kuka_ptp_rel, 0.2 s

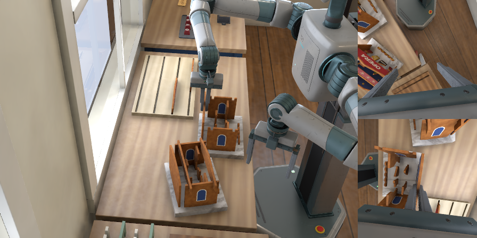R joints 98 17 -102 107 -86 79 12, 528 0 166, 0 0 -100, 97 -23 0, 7. L joints 100 84 -86 130 -80 100 -79, 399 446 257, 0 0 -100, -81 58 0, 128. Torso joints 724. Base. Camera 878 1407 1343, -13 -75 -65, -99 15 3

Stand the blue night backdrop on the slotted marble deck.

R: PTP_REL {A1 -0.38, A2 -0.07, A3 -0.24, A4 0.07, A5 -0.46, A6 -0.24, A7 0.20}
R: GRIP(0.0)
